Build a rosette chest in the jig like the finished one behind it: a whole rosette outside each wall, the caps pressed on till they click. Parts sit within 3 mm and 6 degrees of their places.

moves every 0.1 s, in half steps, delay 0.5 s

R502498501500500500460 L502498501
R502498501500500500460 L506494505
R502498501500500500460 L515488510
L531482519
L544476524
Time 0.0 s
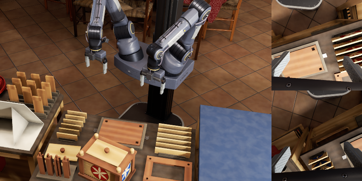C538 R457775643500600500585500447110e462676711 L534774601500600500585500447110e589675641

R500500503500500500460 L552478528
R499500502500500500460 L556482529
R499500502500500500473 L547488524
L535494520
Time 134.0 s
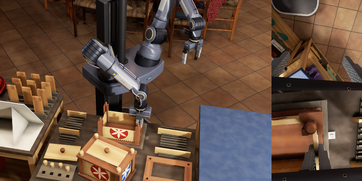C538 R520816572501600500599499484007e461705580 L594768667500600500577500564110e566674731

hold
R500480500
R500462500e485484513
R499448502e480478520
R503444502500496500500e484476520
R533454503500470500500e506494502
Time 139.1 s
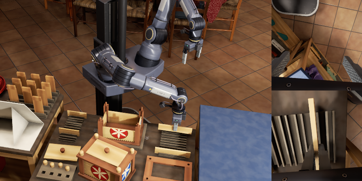C538 R568817575500600499516501599007e492728573 L594768667500600500577500564110e566674731

R386448520e392442537
R388452529e399440551
R391452539
R396456546
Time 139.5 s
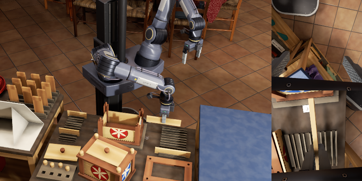C538 R546803573501600499517501599007e470714574 L594768667500600500577500564110e566674731

R398462552
R410472554e440438603
R429488549e459452588
R452506536e481472554
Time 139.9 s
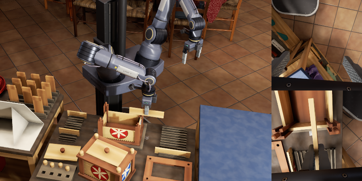C538 R523792578500600500517500599007e448701585 L594768667500600500577500564110e566674731

R474520520e492492517
R491524508
R499516502
hold
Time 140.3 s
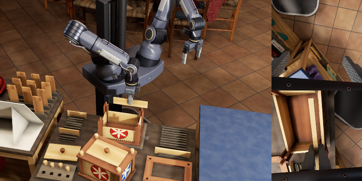C538 R503785588500600499517501599007e436687606 L594768667500600500577500564110e566674731

hold
hold
R499508502
R499518502500498500500
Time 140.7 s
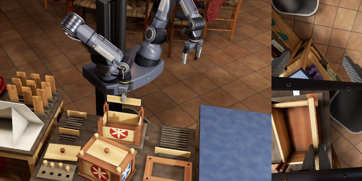C538 R498789592500600500517500599007e435687606 L594768667500600500577500564110e566674731

R500526500
R500526500
R499520502
R500512503
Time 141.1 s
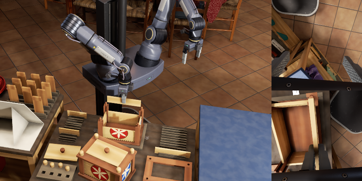C538 R498790591500600500517500599007e435688606 L594768667500600500577500564110e566674731

hold
hold
R499498502
hold
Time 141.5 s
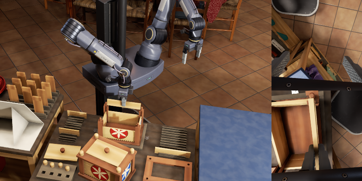C538 R498796591500600500516500599007e436691601 L594768666500600500577500564110e566674731

R499500502
R499512502
R499526502
R499536502
R499538502
R499530502
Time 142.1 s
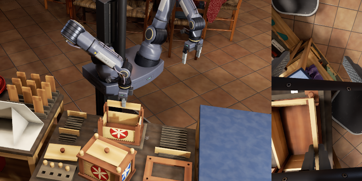C538 R498796591500600500516500599007e436691600 L594768667500600500577500564110e566674731

R499518502
hold
hold
hold
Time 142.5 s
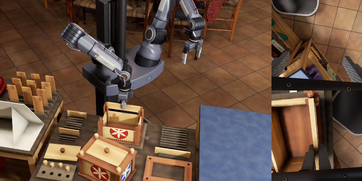C538 R498802591500600500516500599007e437696594 L594768667500600500577500564110e566674731

R499500502500500500514
hold
hold
hold
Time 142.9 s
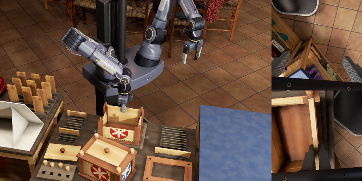C538 R498806591500600500516500599007e438697592 L594768667500600500577500564110e566674731

hold
hold
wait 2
R500484503
R500468503e490482523
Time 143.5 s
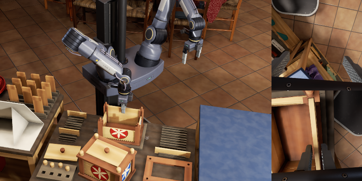C538 R498806591500600500516500599021e438697592 L594768667500600500577500564110e566674731

R500452500e487472536
R502446497e489470540
R524454483e503490510
R548476464
R572496444
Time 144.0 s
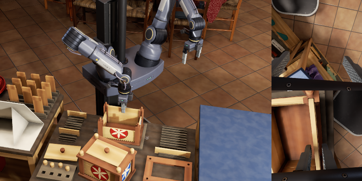C538 R498803592500600500516500599021e437695594 L594768667500600500577500564110e566674731

R585510430
R592518427e564564421
R595522427e574568428
R592526427e577566441
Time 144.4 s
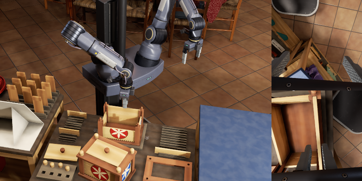C538 R503794588500600500516500599021e438694596 L594768667500600500577500564110e566674731

R592528427e581564452
R595530424e585566460
R595530424e587564469
R589528428e590562479
